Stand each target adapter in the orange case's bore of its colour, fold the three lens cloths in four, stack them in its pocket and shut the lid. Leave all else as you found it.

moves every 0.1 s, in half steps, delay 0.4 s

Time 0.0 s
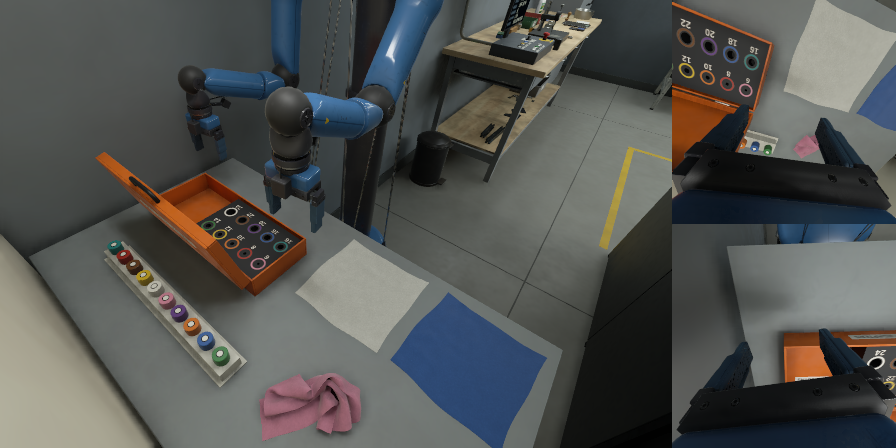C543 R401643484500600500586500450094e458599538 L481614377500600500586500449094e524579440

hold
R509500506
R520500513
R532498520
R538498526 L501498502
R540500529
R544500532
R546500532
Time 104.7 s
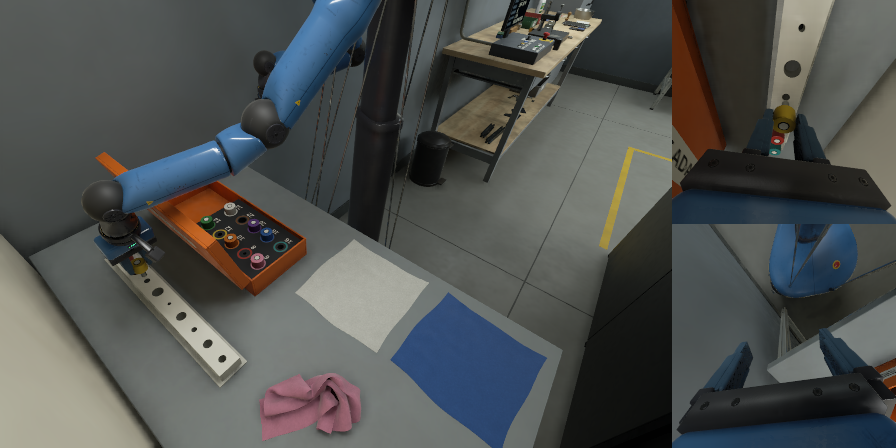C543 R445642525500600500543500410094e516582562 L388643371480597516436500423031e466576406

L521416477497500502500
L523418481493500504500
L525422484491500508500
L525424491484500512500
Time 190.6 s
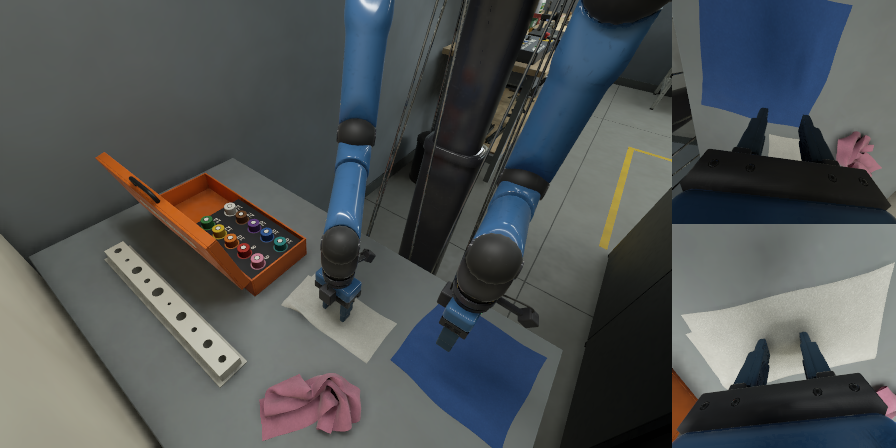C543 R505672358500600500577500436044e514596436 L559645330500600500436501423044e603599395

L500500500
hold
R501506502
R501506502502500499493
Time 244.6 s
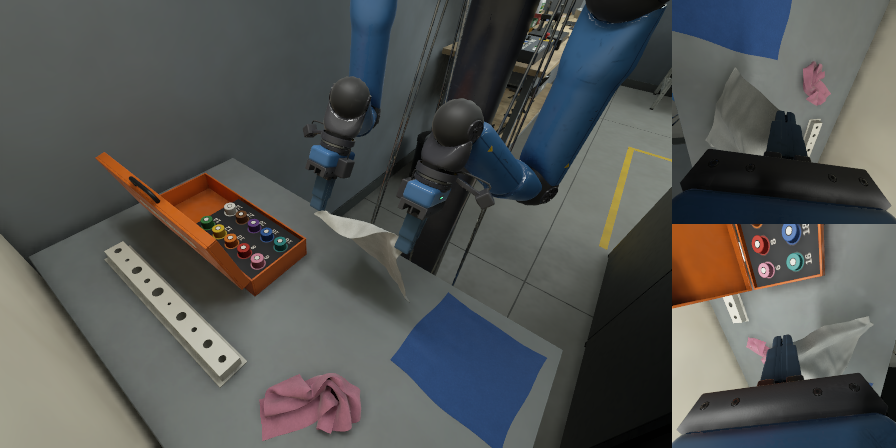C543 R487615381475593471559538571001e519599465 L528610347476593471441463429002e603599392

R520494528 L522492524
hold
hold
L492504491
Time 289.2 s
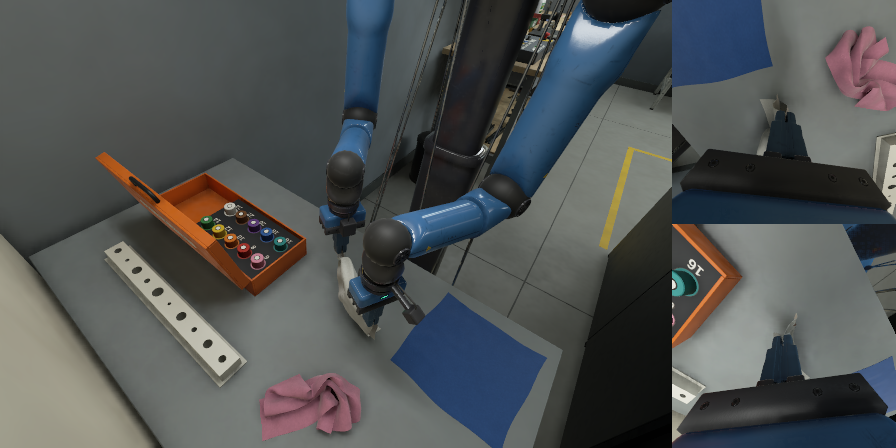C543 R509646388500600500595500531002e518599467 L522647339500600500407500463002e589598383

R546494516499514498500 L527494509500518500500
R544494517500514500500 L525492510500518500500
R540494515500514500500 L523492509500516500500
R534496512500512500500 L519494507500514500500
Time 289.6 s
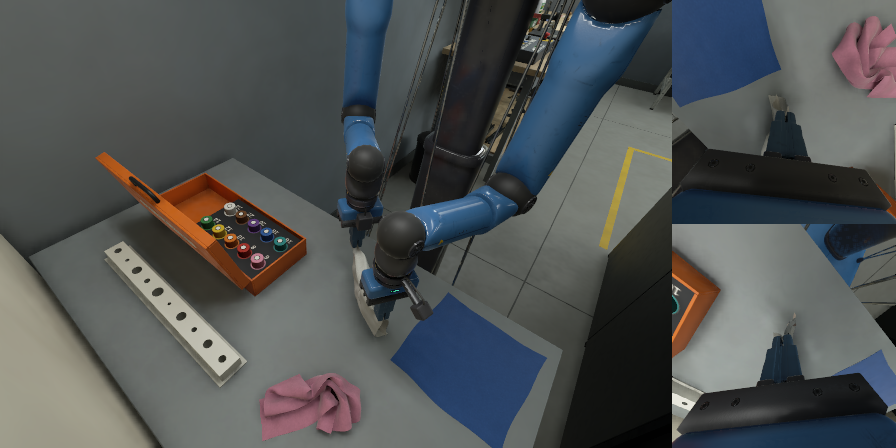C543 R520645392500600500598500520002e517598471 L529645342500600500403500478002e593598386

R523498509502508499500 L512496504500510500500
R513498506 L509498504
R507498503 L504500502502502499500
R503500501
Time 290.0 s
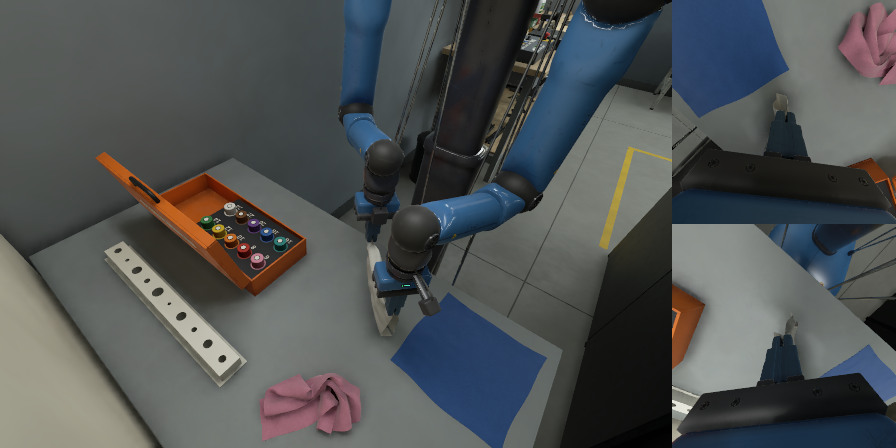C543 R528644395499600500599501510002e515598473 L534644344500600500401500489002e598599389

hold
hold
hold
hold
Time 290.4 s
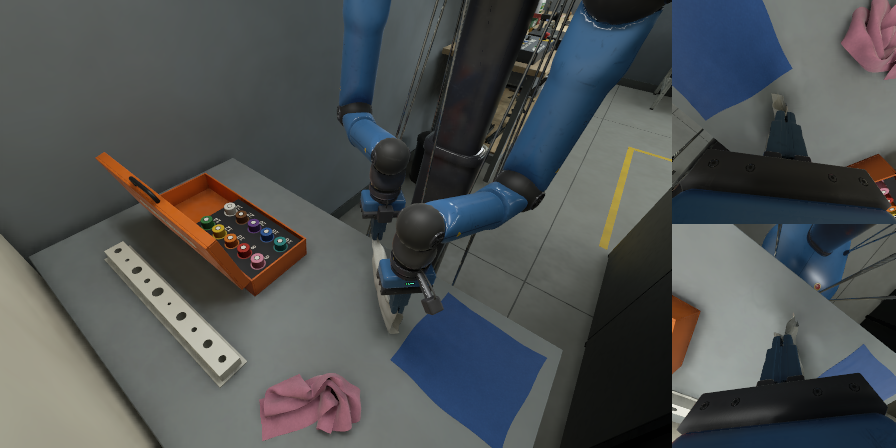C543 R529644396500600500600500509002e515598473 L534644344500600501400501491002e598599389

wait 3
R498502501499502498500 L499502498
R496508500 L496508498
R491516501499500498500 L492516498499500498500
R486522500 L486522497
R480524498501500497500 L479524497498500497500
R476524499500500496500 L475524497500500496500
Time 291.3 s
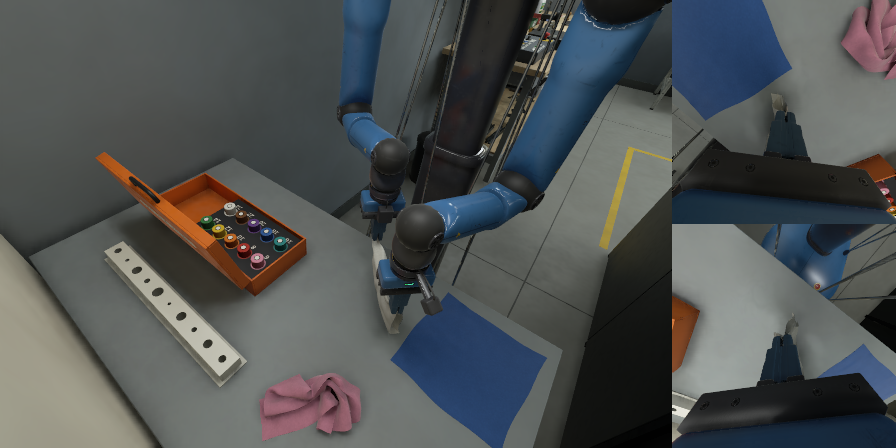C543 R529644396501600500600499509002e515598474 L534644344501600501400501490002e598599389

R473524498500500496500 L472524497500500496500
R470524498500500496500 L472524497500500496500
R470522498501500494500 L470522498501500497500
R470522498500500496500 L470522498502500496500
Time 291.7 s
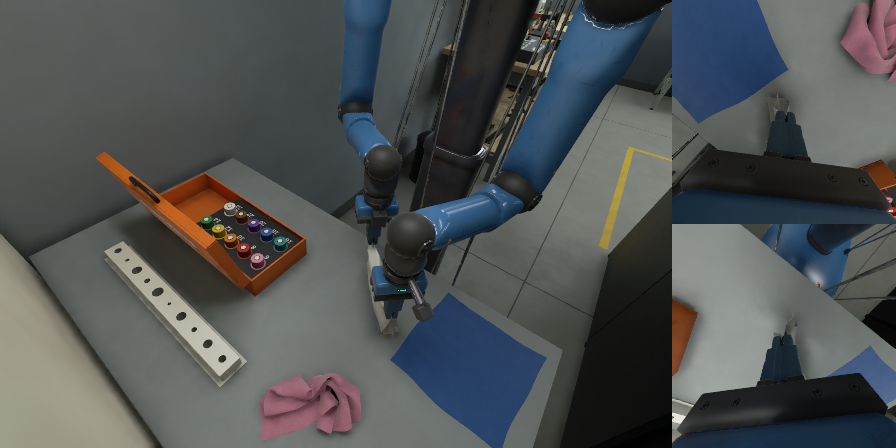C543 R525649396503600500600497509002e516597475 L530649343503600500401503490002e594599387

R470522498500500496500 L472522497501500494500
R470522498500500496500 L470522498500500496500
R470522498501500497500 L470522498500500496500
R470524498502500496500 L472522497500502496500
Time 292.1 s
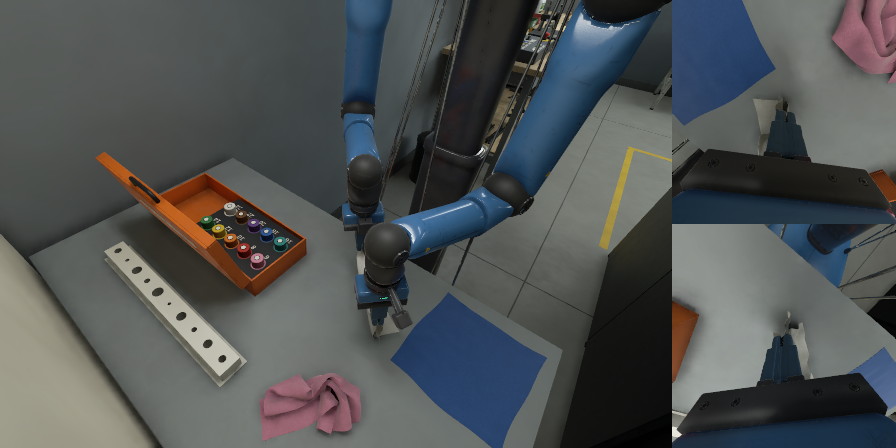C543 R519655395507600500599493509002e518598475 L524654343506600500401506490002e588598383

R470522498501500494500 L469522496500500496500
R471522499500500496500 L469522496500500496500
R470522498500500496500 L470522498501500497500
R470522498 L471522499502500496500
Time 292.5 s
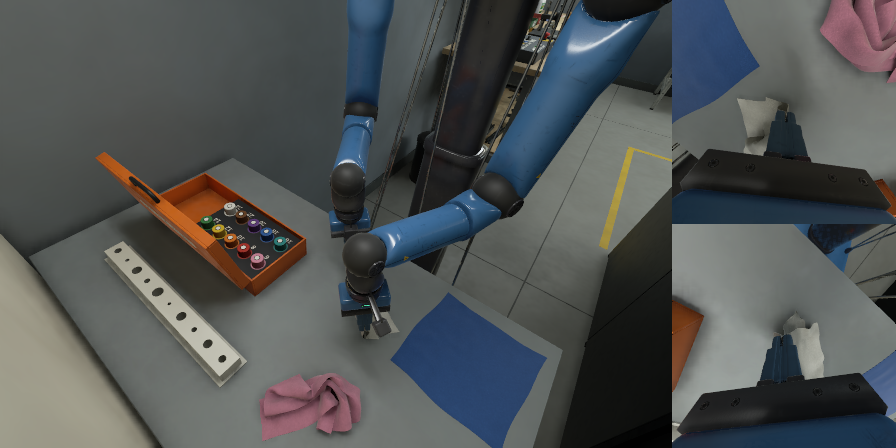C543 R511660395511599501599489509002e520598472 L517660342511599500401511491002e580596380

R470520498501500497500 L470520498501500494500
R470518498501500497500 L469518496
R470516498501500497500 L470516498499500498500
R475512497 L475512497499500498500
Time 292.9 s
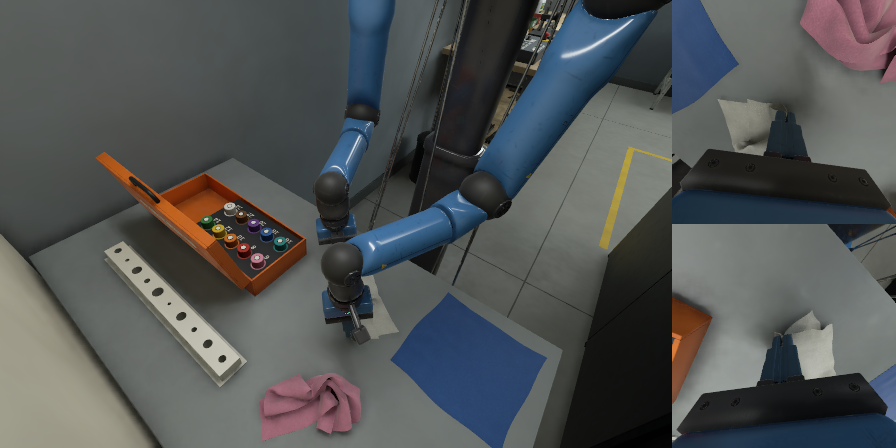C543 R505666394515599501599485509002e520598469 L510666341514599501401514491002e572593376

R482508497 L482508497
R490504499500500500500 L490504499
R496502500 L496502500
hold
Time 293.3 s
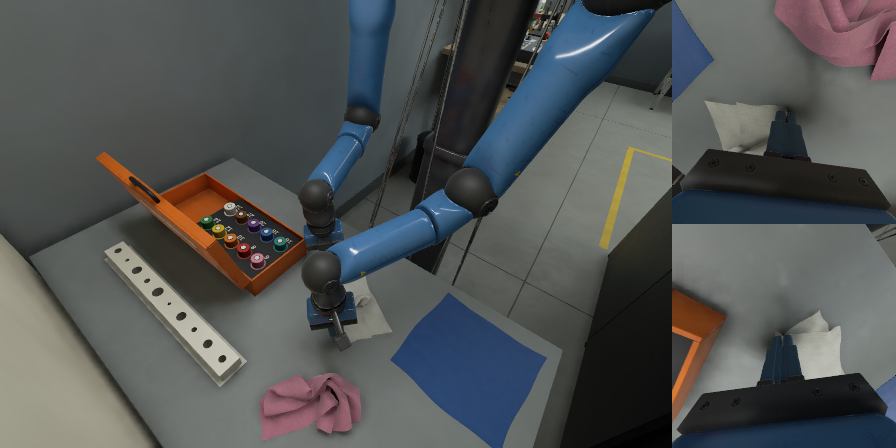C543 R499669394517599501598483509002e520599465 L504669341517599501402517490002e563589373

L500498500
hold
R501500502500500500525 L500500500502500499525
R501498502 L500498500
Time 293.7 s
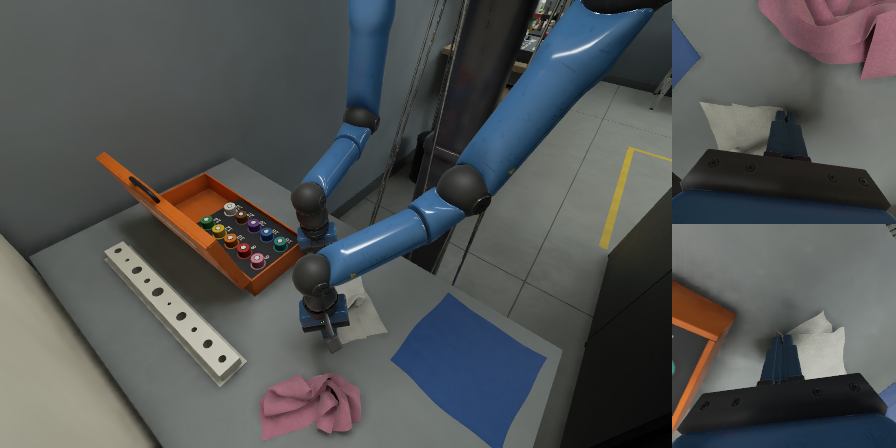C543 R497670393517599501598483509002e519599464 L502670340517599501402517490002e561588372

hold
R500498500
R500498500
R499494498 L500494500
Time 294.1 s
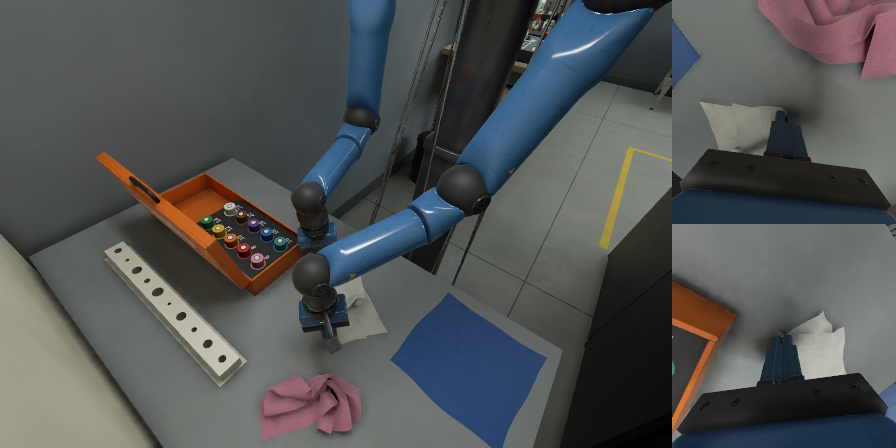C543 R497670393517599501598483509002e520599464 L502670340517599502402517491017e561587372

R497488499 L498488501
R496476500 L496478500
R497466502 L498468501
R503472505499494503500 L511470503499496503500
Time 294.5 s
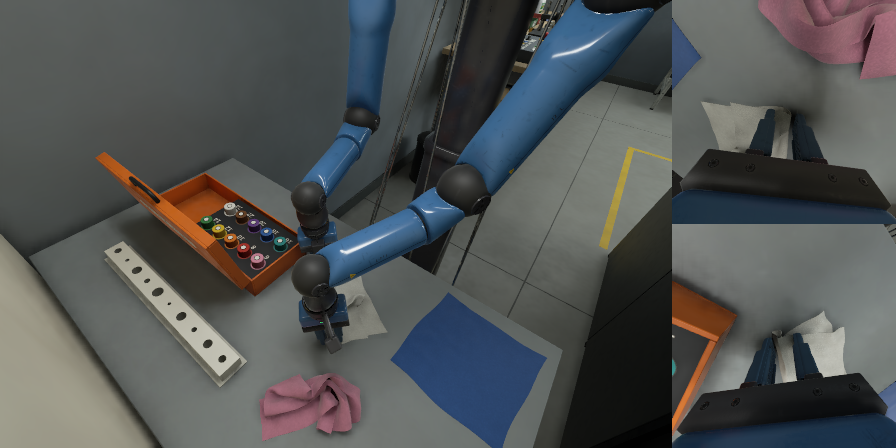C543 R497669393517599501598483509027e519599464 L502669340517599502402517491027e561588372

R510484508499488506500 L528480506499492506500
R514492510498484508500 L541490509498490508500
R516496511498482508500 L547494511498488508500
R518498510498482508500 L550496511499486510500
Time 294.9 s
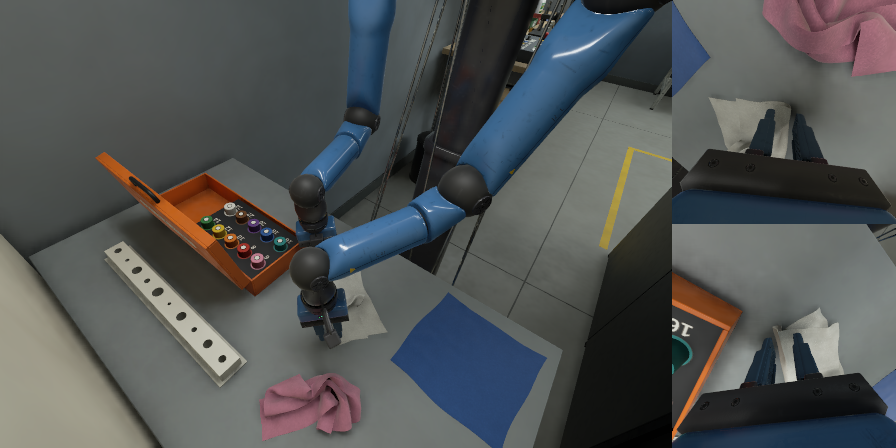C543 R496663394516599501598484511027e520599466 L502664340516599501402516489027e563589373

R516500511498482508500 L550496511499486510500
R516500511498482508500 L549498510498488508500
R516500511498482508500 L549500510498488508500
R516500511498482508500 L547504511498488508500
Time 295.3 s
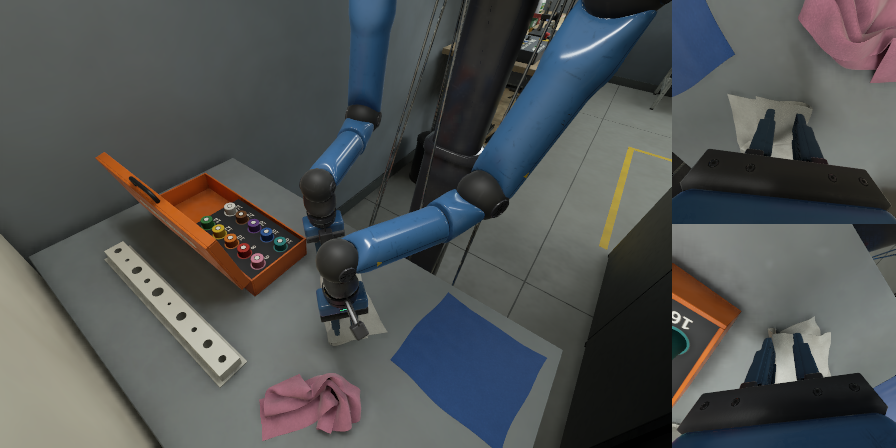C543 R500662396510600501597490524027e521598470 L512662343509600501402509480027e577595379

R516504511498484508500 L544510510499492506500
R517512513499488506500 L536518508499496503500
R515520512 L528524506
R510520508500498500500 L518520505
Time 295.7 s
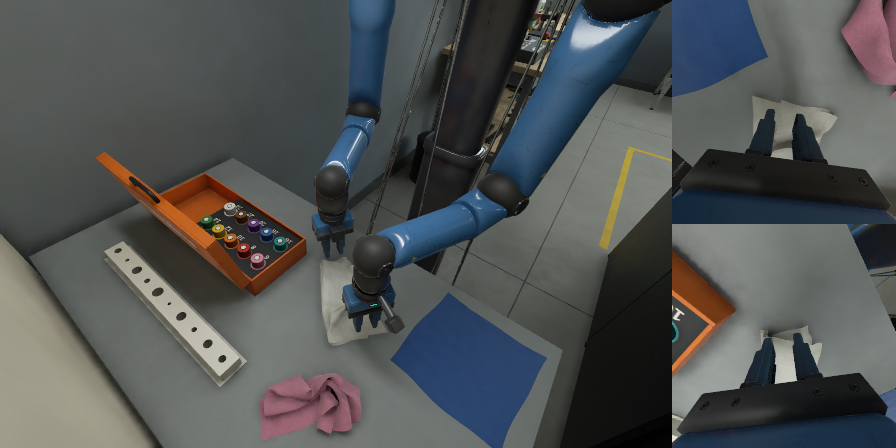C543 R503662398503600501593497537027e521597475 L523662345502600501404502471027e590598385

R508514505 L509514504500500500500
hold
R501502502 L503502501
hold
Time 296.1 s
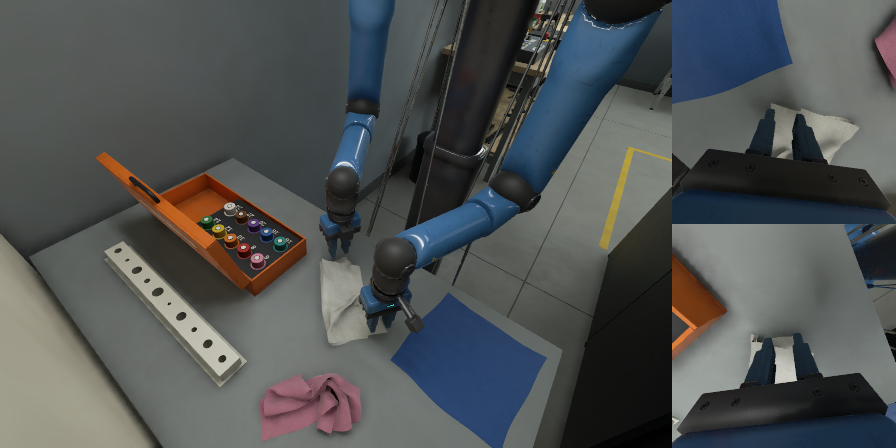C543 R506666401500600500591500542027e521597478 L529666346501600500405501469027e596599388

hold
R500500500 L499500498500498500500
R499504498500502500500 L499504498
R499508498500504500500 L499508498500498500500
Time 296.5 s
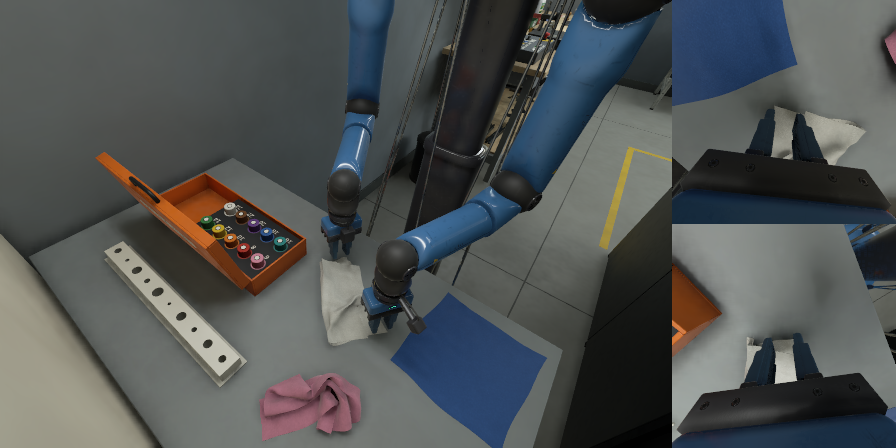C543 R507667401500600500591499542027e521597479 L530667347500600500405501469027e597599389

R499512498498504501500 L499512498500496500500
R497514499498504501500 L498514497498494501500
R498512501500504500500 L499512498
R500508500500504500500 L499508498500498500500
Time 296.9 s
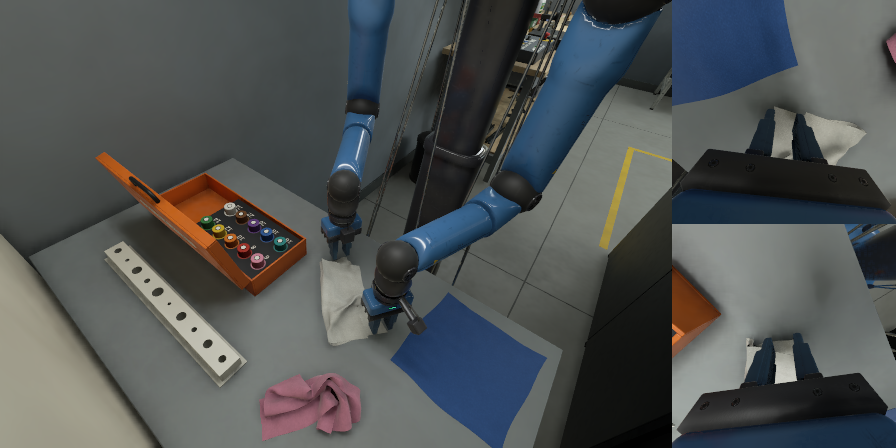C543 R507668401500600500591499541027e521597478 L530668346501600500405501468027e596599388

R500506500 L499506498
hold
hold
hold
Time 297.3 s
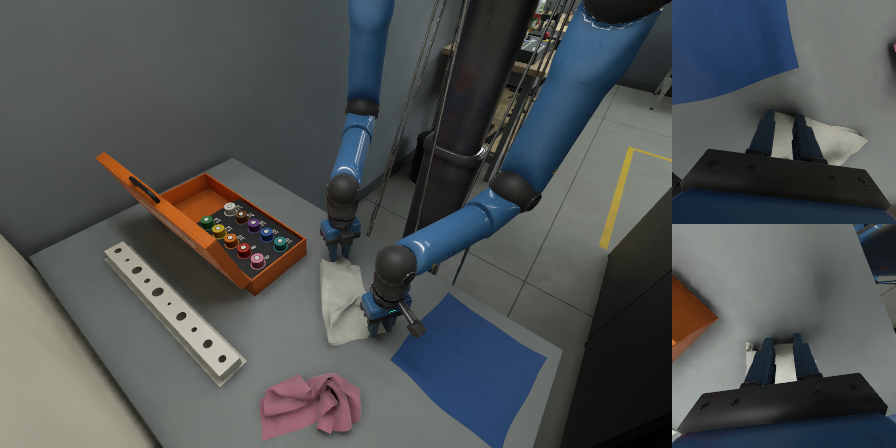C543 R506671401500600500592500538027e521597478 L529671346500600500406500465027e596599388

R500502500 L501500502
R500504500 L501504502
R500506500 L500508500
L499506498
R502504499 L500506500501498502497
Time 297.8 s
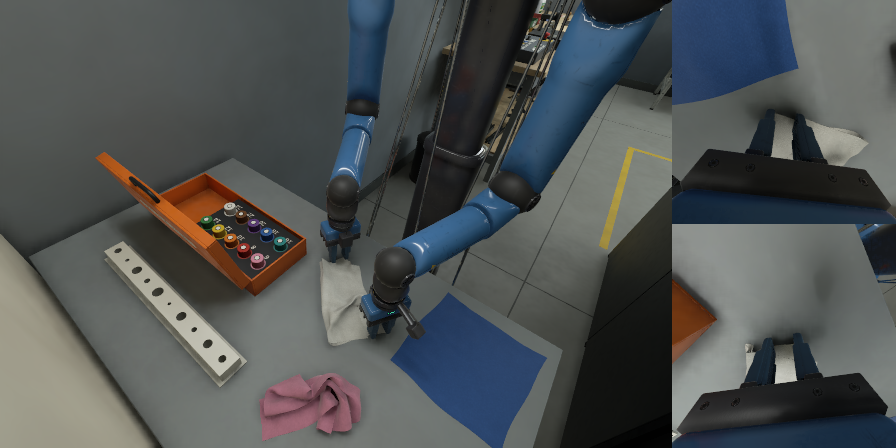C543 R506671401500600500592500538027e521597478 L529671346500600500406500465027e596599388

R500506500
R500504500500500500493 L503506501500500500492
hold
L500506500
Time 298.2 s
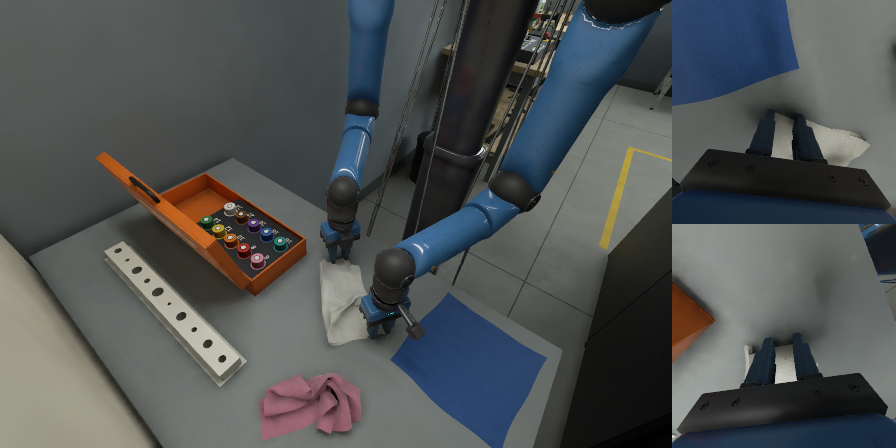C543 R506672401500600500592500538027e521597478 L529672346500600500406500465027e595599388

R500506500
R500506500502500499504
hold
R501504502502500499495 L500506500500500500495
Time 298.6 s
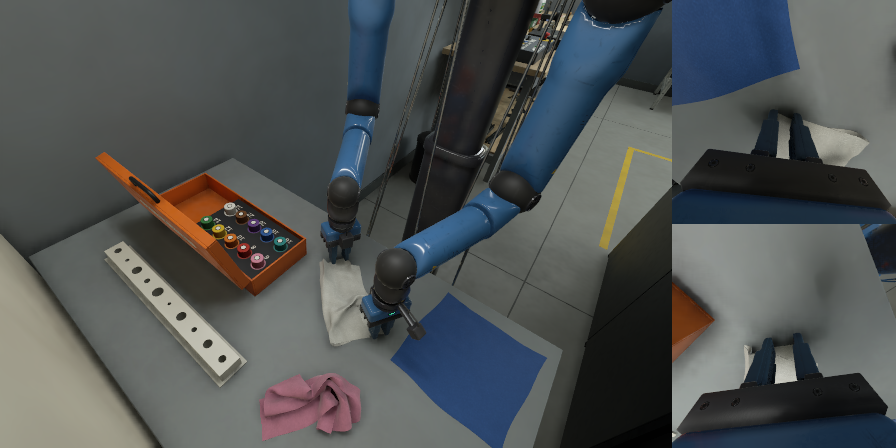C543 R506672401500600499593501538027e521597478 L529672346499600500407500464020e596599388

hold
R499504503502500499494
R499506503
L500504500
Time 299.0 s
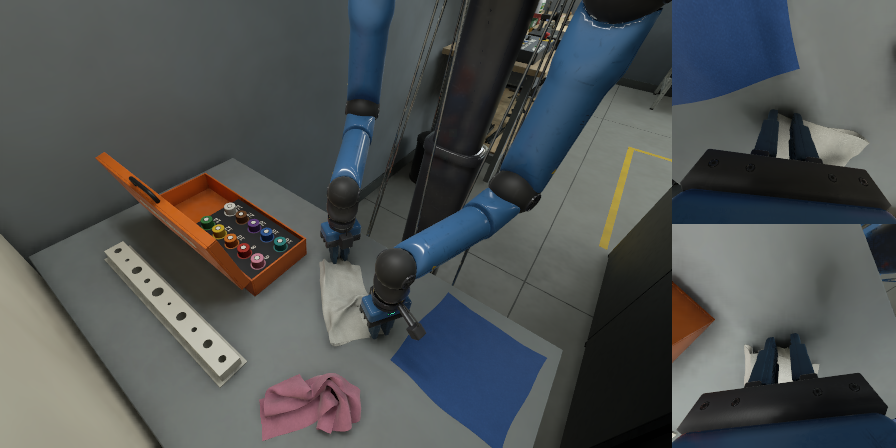C543 R506672401500600499593501538021e521597478 L529672346500600500407500464019e596599388

R501504502
R501504502502500499495 L500506500500500500495
hold
hold
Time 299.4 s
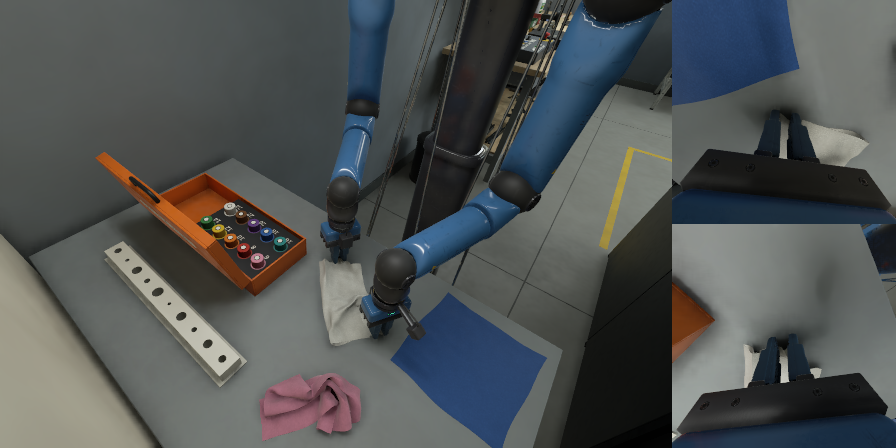C543 R506672401500600499593501538016e521597478 L529672346500600500407500464015e596599388

hold
R500506500502500499497 L503506501500500500497
hold
R499504503
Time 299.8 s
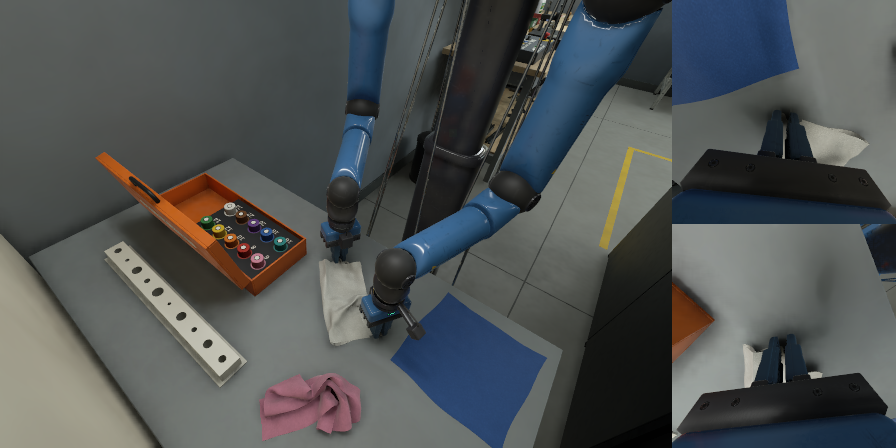C543 R506672401500600499593501538011e521597478 L529672346499600500407499464010e596599388

hold
hold
hold
R501506502
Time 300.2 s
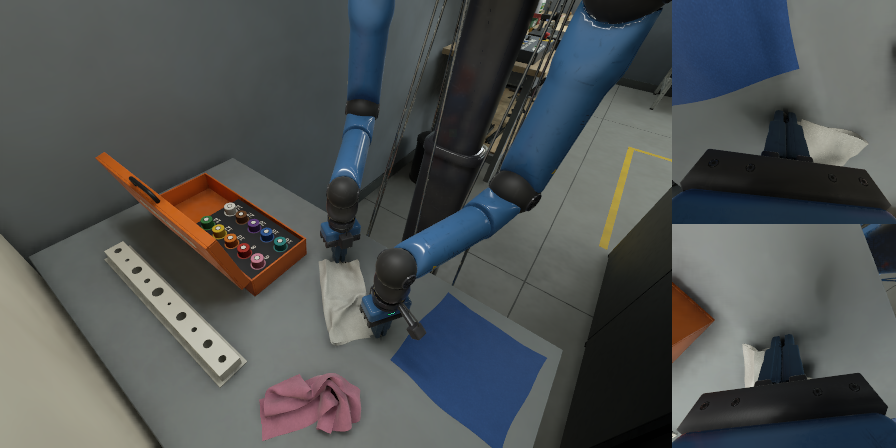C543 R506672401500600499593500538006e521597478 L529672346499600500407499464005e596599388

hold
hold
R501504502
hold
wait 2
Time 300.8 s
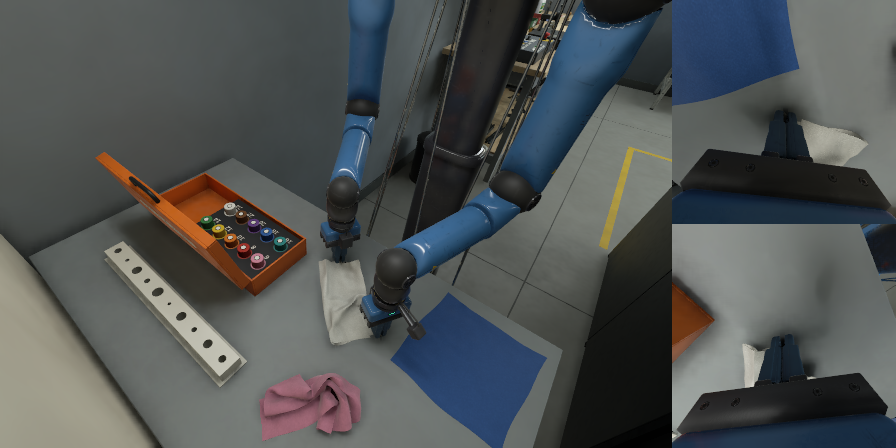C543 R506672401500600499593500538006e521597478 L529672346499600500407499464005e596599388

R501506502
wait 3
R499504503502500499497
hold
R501506502
R501506502500500500506
hold
L500506500501500497495
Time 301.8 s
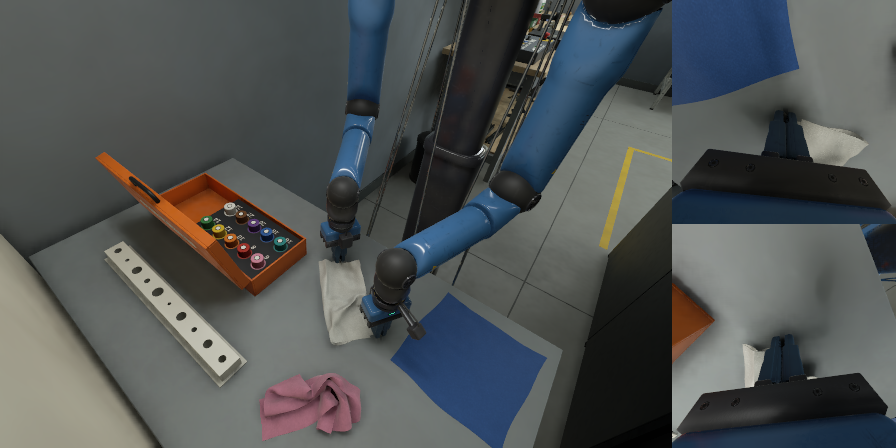C543 R506672401500600499593500538002e521597478 L529672346499600500407499464005e596599388

R501504502
R498504501503500501495
L503506501
R500504500502500499500
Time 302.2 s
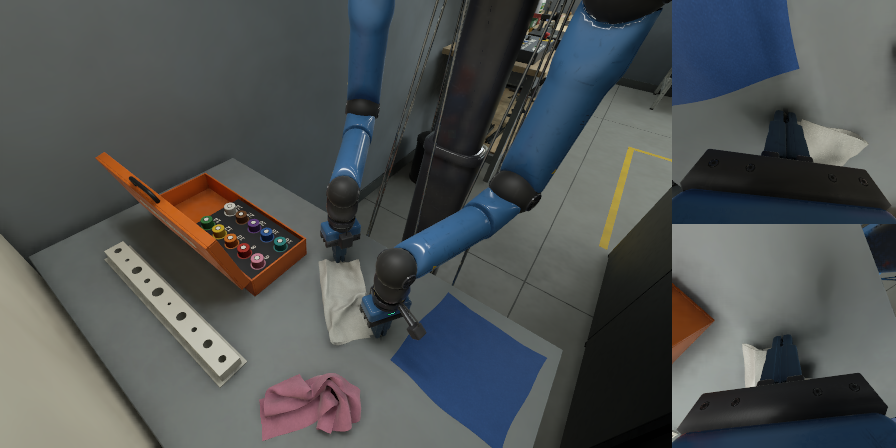C543 R507672401500600498593501537006e521597478 L529672346500600500407500464004e595599388

R501506502
hold
R501504502
L503508501
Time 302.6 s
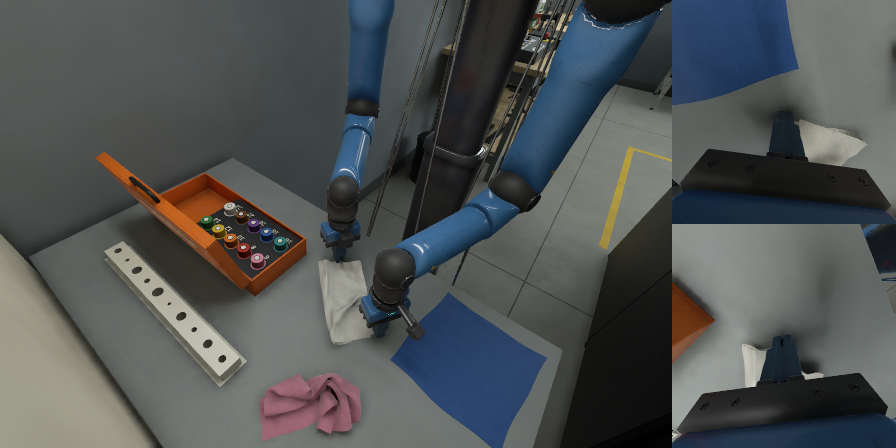C543 R506672400500600499593501537002e521597478 L529672346500600500407500464000e595599388

hold
hold
hold
L503502501
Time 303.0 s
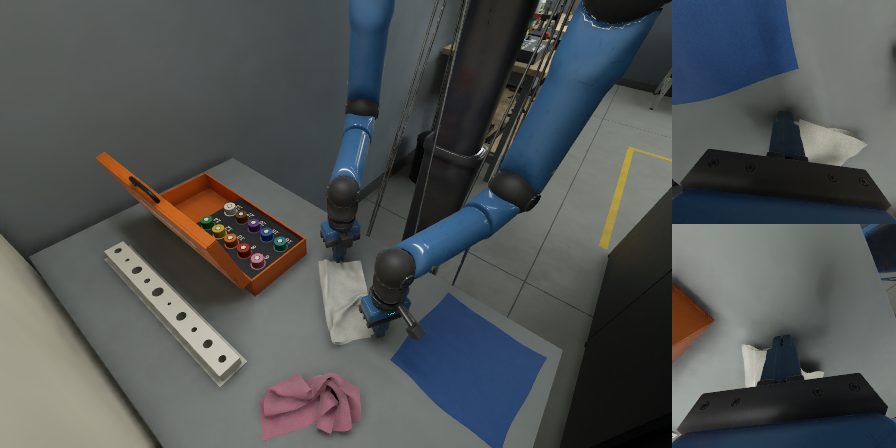C543 R506672401500600499593500537002e521597478 L529672346500600500407500464000e595599388

L503496501500500500528
L500490500
L500486500
L500490500
L500494500
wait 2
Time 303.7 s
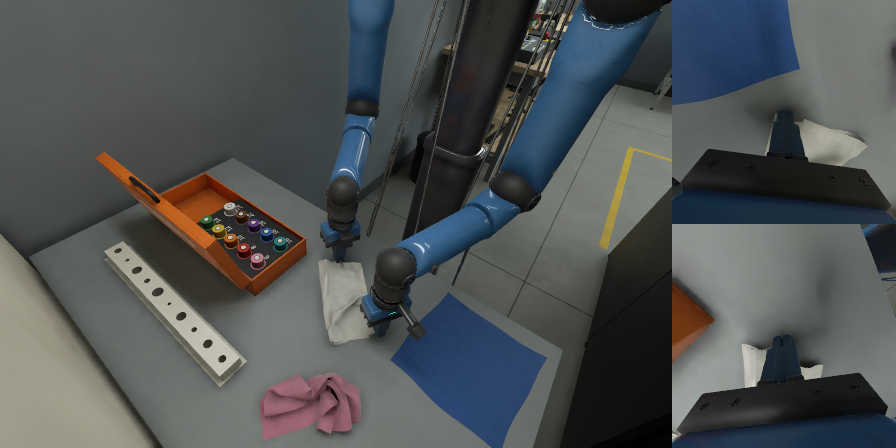C543 R506672400500600499593500537002e521597478 L529671346500600500407500464001e596599388

hold
L501504502
L500514504
L500518504
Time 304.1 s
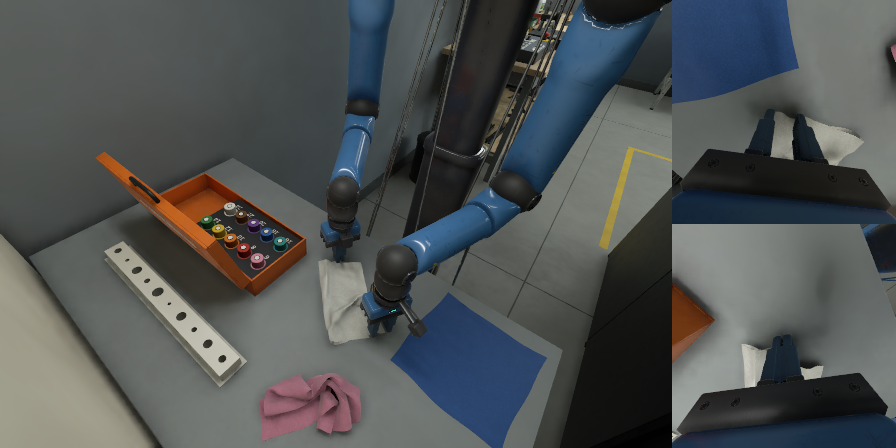C543 R506672400500600499593500537002e521597478 L529670346500600500407500464028e596599388

L501512502
L500508500
L500506500500500500497
hold
hold
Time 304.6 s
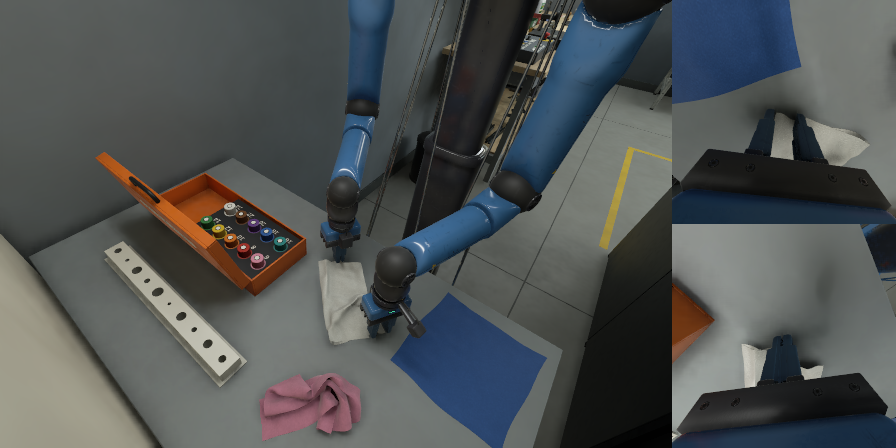C543 R506672401500600499593500537002e521597478 L529672346500600500407500464028e596599388

L500506500502500499492
hold
L503504501
hold
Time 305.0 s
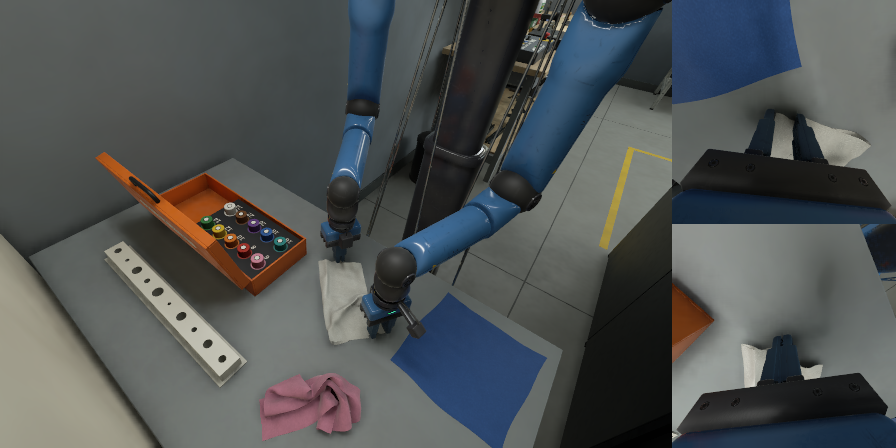C543 R506672401500600499593501537002e521597478 L529672346499600500407499465028e596599388

L502506499499500498496
hold
hold
hold
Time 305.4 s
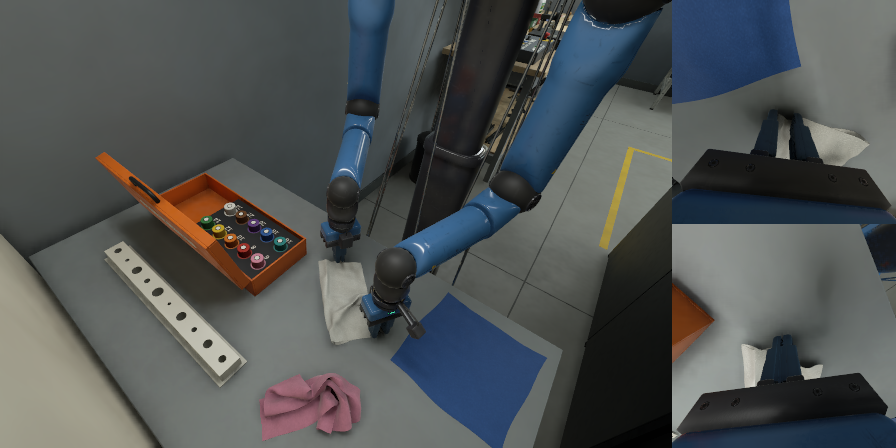C543 R506672401500600499593500537002e521597478 L529672346499600500407500465016e596599388

L503506501500500500494
hold
hold
hold
L503506501501500497497
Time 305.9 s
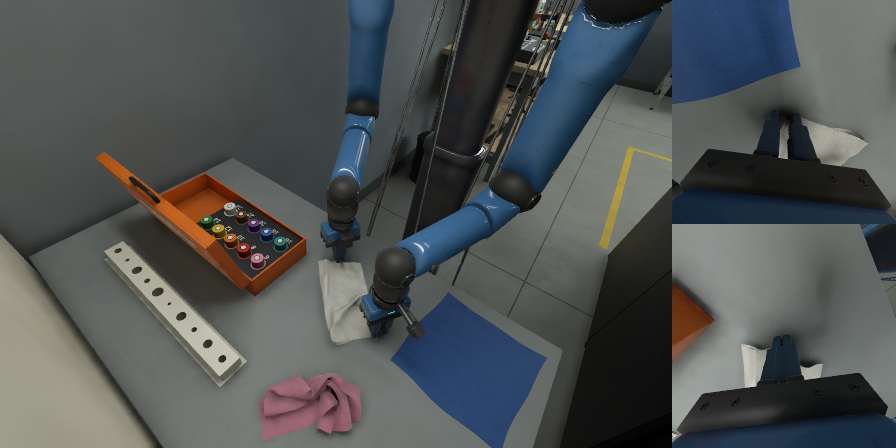C543 R506672401500600499593500537002e521597478 L529672346499600500406499465010e596599388

hold
hold
hold
L503504501
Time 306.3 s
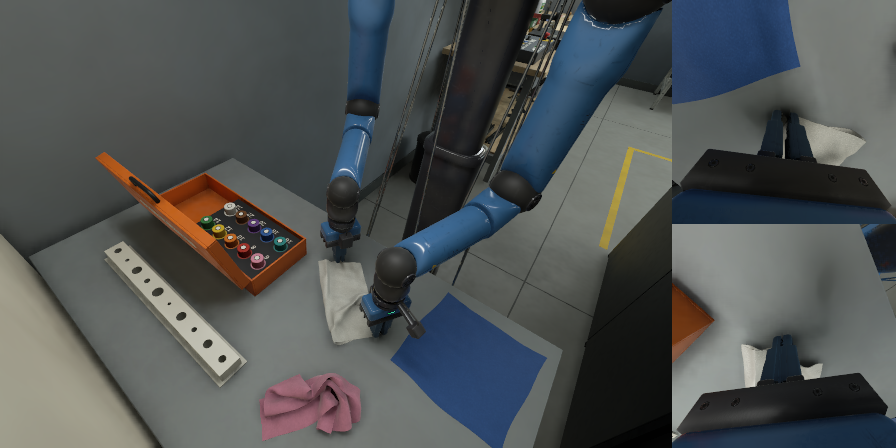C543 R506672401500600499593500537002e521597478 L529672346499600500406499465006e596599388

hold
L503506501500500500495
hold
hold
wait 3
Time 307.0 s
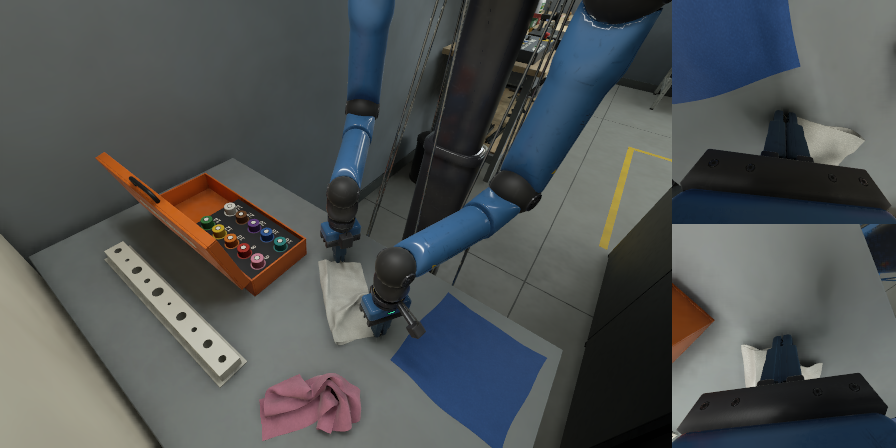C543 R506672401500600499593500537002e521597478 L529672346499600500406499465006e596599388

hold
hold
hold
hold
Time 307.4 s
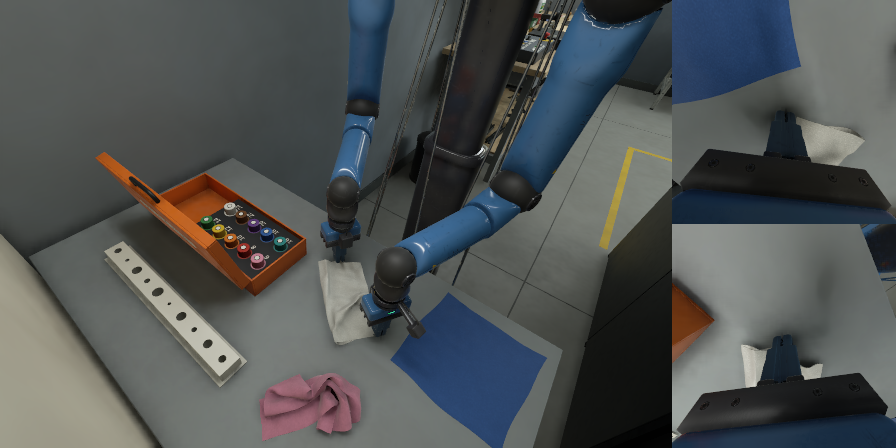C543 R506672401500600499593500537002e521597478 L529672346499600500406499465002e596599388

R498500501 L500500500
R497492499501498502500 L497494499502498499500
R493478497 L493480497500496500500
R490466495499498503500 L490464495499496503500
R489458493499498506500 L490456495498496504500
R487454491499498506500 L488452496498496504500
R484452489497496507500 L489448493497496507500
R483450487494496506500 L487448491497496507500
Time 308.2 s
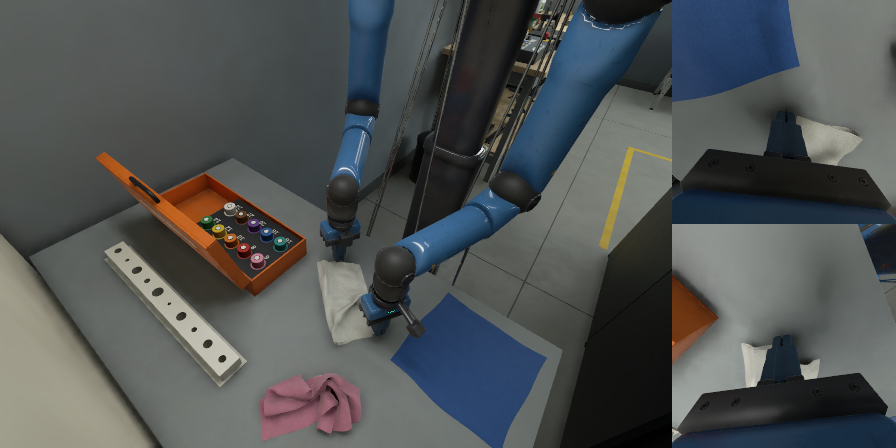C543 R505669400499600499592501538002e521597478 L528669346499600500407499463002e596599388

R483452487494496506500 L489450490497496507500
R483452487495496508500 L488450489496496509500
R483452485493496507500 L489450490496496509500
R484452486493496507500 L490450492495496508500
